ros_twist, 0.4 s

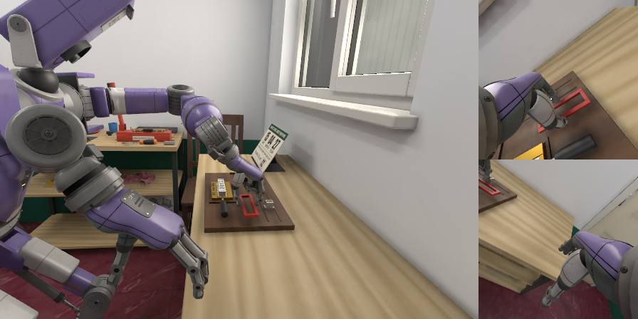R 440 -310 107, 0 0 -100, 100 0 0, 96, tips 15 -12 123, 21 106 124, 4 106 125, -13 107 122. L 604 50 51, 0 0 -100, -100 -6 0, 20, tips 15 -22 124, 15 -72 125, 6 -43 69, -10 -40 61. Camera 528 -614 372, 7 96 -28, 100 -6 4

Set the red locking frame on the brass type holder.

right_twist: {linear: {x: 0.000, y: 0.000, z: 0.000}, angular: {x: 0.00, y: 0.00, z: 0.00}}
right_gripper: {position: 0.096}
right_thumb: {thumb_x: 0.000, thumb_y: 0.000, thumb_z: 0.000}
right_index: {index_x: 0.000, index_y: 0.000, index_z: 0.000}
right_middle: {middle_x: 0.000, middle_y: 0.000, middle_z: 0.000}
right_ring: {ring_x: 0.000, ring_y: 0.000, ring_z: 0.000}
left_twist: {linear: {x: -0.049, y: 0.086, z: 0.052}, angular: {x: -0.01, y: 0.14, z: 0.00}}
left_gripper: {position: 0.006}
left_thumb: {thumb_x: 0.000, thumb_y: 0.000, thumb_z: 0.000}
left_index: {index_x: 0.000, index_y: 0.000, index_z: 0.000}
left_middle: {middle_x: 0.000, middle_y: 0.000, middle_z: -0.010}
left_ring: {ring_x: 0.000, ring_y: -0.003, ring_z: -0.009}
